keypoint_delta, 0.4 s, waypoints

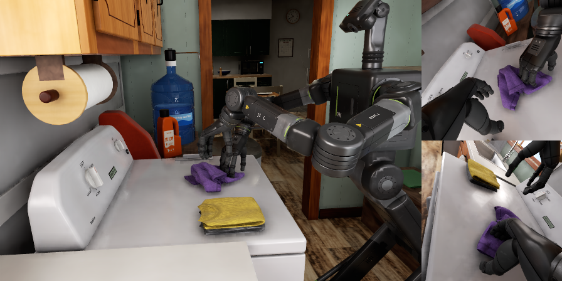R 90 431 1121, 0 100 0, -59 0 -81, 64, tips 15 7 125, 21 87 126, 4 87 125, -12 87 122, -27 89 109. L 16 319 966, 0 100 0, 75 0 -67, 64, tips 15 -7 125, 21 -86 126, 4 -87 125, -12 -87 122, -26 -83 111. Base. Camera 1353, -1 26 96, 100 2 0

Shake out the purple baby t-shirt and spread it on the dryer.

R500505500498500496503500504t500502500i500498500m500497500r500497500l500498500 L500500500503500497497500503t500500500i500500500m500500500r500500500l498495498 B500500500
